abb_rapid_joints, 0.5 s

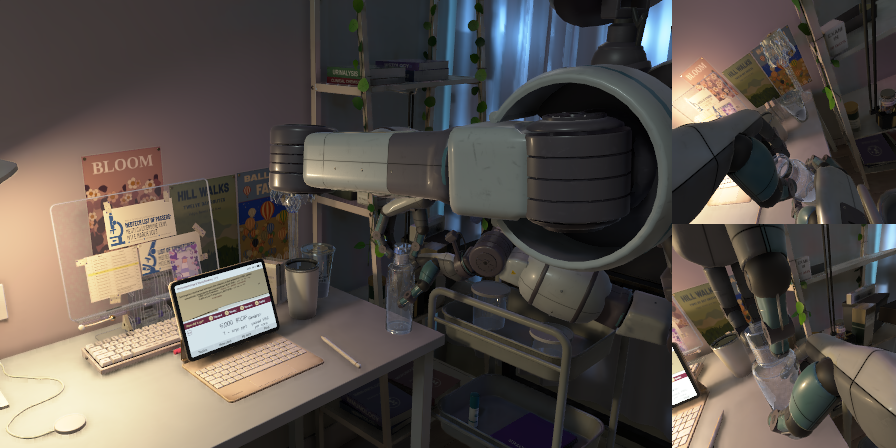R joints 17 28 -9 118 -164 51 -106, 661 -212 834, 41 60 -68, 83 -56 0, 57, tips 23 19 153, 30 95 155, 6 97 154. L joints 105 3 -100 95 49 -94 110, 661 -218 946, -1 1 -100, -96 -28 1, 33, tips 22 -31 153, 30 -84 155, 5 -83 154. Torso joints 493. Camera -278 913 1459, 69 -66 -29, -70 -72 0
T_ROB_R: MoveAbsJ [16.7,27.8,-8.6,118.4,-164.0,50.8,-105.8], vmax, fine, tool0;
T_ROB_R: g_MoveTo 56.9;
T_ROB_R: Set_thumb [22.6,18.5,153.1];
T_ROB_R: Set_index [29.6,94.7,154.6];
T_ROB_R: Set_middle [5.9,97.0,154.4];
T_ROB_L: MoveAbsJ [105.4,3.4,-99.6,95.1,48.9,-94.1,110.3], vmax, fine, tool0;
T_ROB_L: g_MoveTo 32.5;
T_ROB_L: Set_thumb [22.1,-30.5,152.9];
T_ROB_L: Set_index [29.9,-83.8,154.7];
T_ROB_L: Set_middle [5.4,-83.1,154.3];
Set_torso [492.7];

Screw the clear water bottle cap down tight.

T_ROB_R: MoveAbsJ [16.7,27.8,-8.7,118.4,-164.0,50.7,-105.8], vmax, fine, tool0;
T_ROB_R: g_MoveTo 42.5;
T_ROB_R: Set_thumb [23.8,48.2,147.1];
T_ROB_R: Set_index [29.8,76.0,150.6];
T_ROB_R: Set_middle [6.0,85.5,151.6];
T_ROB_L: MoveAbsJ [108.4,13.7,-102.9,101.1,49.6,-59.6,69.4], vmax, fine, tool0;
T_ROB_L: g_MoveTo 17.5;
T_ROB_L: Set_thumb [24.9,-65.0,141.0];
T_ROB_L: Set_index [28.9,-58.9,146.7];
T_ROB_L: Set_middle [6.6,-69.2,149.3];
